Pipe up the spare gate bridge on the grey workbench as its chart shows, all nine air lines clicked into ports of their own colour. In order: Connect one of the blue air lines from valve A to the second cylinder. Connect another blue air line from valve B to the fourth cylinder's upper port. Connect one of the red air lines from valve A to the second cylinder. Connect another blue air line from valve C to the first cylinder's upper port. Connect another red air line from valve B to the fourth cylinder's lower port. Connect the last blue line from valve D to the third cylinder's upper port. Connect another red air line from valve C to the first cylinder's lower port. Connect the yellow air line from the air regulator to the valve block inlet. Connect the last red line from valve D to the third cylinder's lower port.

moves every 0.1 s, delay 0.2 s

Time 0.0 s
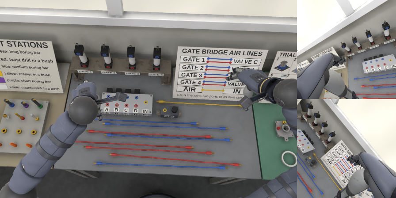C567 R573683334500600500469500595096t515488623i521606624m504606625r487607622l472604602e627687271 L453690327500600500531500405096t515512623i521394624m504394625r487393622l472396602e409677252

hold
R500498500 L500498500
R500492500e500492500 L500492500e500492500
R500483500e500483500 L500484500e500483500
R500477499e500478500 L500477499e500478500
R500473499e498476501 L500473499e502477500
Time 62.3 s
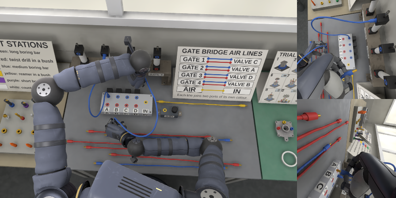C567 R457776340499552586400503497001t517535606i519556608m507545562r489543556l478542551e561750300 L495724375550576541575438524002t520465605i519443607m506454563r490457556l477459551e421670328

R503502553504503503500e495493509 L519531521504508495500
R503502551504502503500e493493508 L514533517503506497500
R503503548503503502500 L511531516503505497500
R502505539503502502500 L508524517502504498500
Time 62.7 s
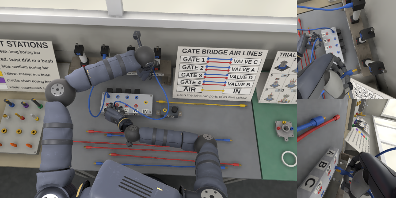C567 R456776362502546589400497504001t517535606i519556608m507545562r489543556l478542551e557748303 L505733387562570537572431509001t520465605i519443607m506454563r490457556l477459551e427678330

R502508527502501501500 L505514517501502499500
R502507514501501500500 L503506510t501484491i504516490r500500499
Rt503519489i504482488 Lt500486492i503514491
R500501499t502514492i503486491m500501499r500501499l500501499 Lt500490495i502510494m500500499l501499499
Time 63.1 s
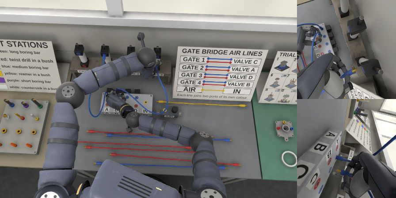C567 R457779379504543590400494507001t517535606i519556608m507545562r489543556l478542551e553747305 L509743395566567535571429503001t520465605i519443607m506454563r490457556l477459551e433686331

Rt501510495i502490495 Lt500493497i502508496
hold
Rt501510495
Rm500500501l501499500
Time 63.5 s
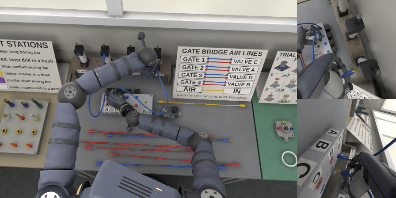C567 R457779379504542590400494507002t518534606i519557608m507545562r490544555l478543550e552747305 L509743395566567535570429503002t519465606i519443607m506454562r490457555l478458550e433686331

L500499500
hold
hold
hold
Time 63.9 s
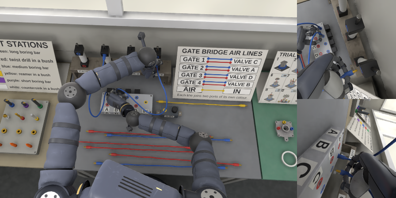C567 R457779380504542590400494507002t518534606i519557608m507546562r490544555l478542550e552747305 L509743395566567535570429503002t519466606i520443607m506454562r490457555l478458550e433686331

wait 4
R500503500 L502499503501499499500
R500506501501500500500 L504497505502499499500
R500506500 L503498505
R500505500 L501499505
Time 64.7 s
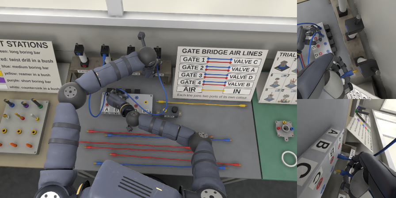C567 R457780380504542590400494507002t518534606i519557608m507546562r490544555l478542550e552747305 L510743396566566536570429503002t519466606i520443607m506454562r490457555l478458550e434686331

R500505500 L500500505
R500504500 L500500504
R499504499 L500500504
R500503499 L500499504
